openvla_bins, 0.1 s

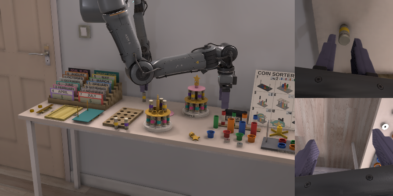R 318 15 1608, 1 95 32, 9 -32 94, 94. L -21 -55 2445, 0 95 33, -50 28 -82, 29. Base. Camera 824, -1 -95 -32

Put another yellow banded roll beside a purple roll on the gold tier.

128 128 128 128 128 128 255 128 134 130 128 128 128 79 128 128 128
